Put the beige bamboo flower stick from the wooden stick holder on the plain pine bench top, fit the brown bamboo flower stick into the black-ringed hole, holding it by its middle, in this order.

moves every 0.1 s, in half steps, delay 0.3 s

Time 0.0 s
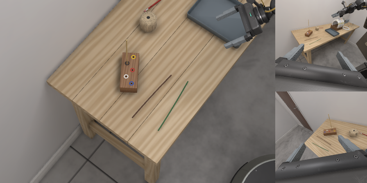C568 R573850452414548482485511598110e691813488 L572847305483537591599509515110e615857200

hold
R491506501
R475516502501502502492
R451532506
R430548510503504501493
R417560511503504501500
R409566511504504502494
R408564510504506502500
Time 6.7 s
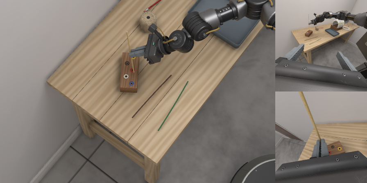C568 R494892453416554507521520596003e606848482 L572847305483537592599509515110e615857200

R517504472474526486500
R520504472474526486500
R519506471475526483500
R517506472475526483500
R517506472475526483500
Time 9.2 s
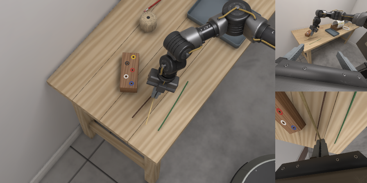C568 R516917419472593478594521472003e587849465 L572847305483537592599509515110e615857200

R511546481481518489500
R507556488488512493500
R504552495
R500540500
R500528500
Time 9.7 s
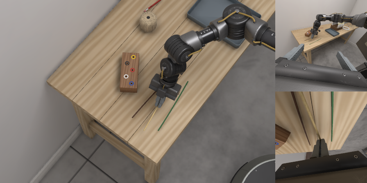C568 R520927413477590463587502450003e589857466 L572847305483537592599509515110e615857200

R502518499
hold
R500504500500500500521
hold
R500500500
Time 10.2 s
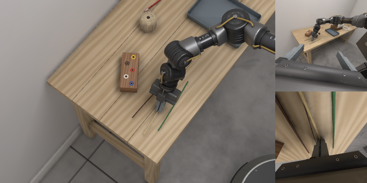C568 R520937412477590462586500448003e590862464 L572847305483537592599509515110e615857200

hold
hold
hold
hold
hold
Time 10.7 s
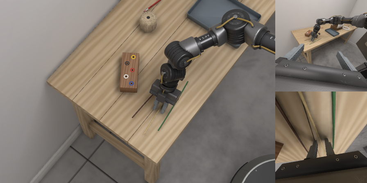C568 R520937412477590462586500448024e590862464 L572847305483537592599509515110e615857200

R500486500
R498468501
R496446505500504500500
R496436512500506500500
R484446534500512500500
R471466555502518499500
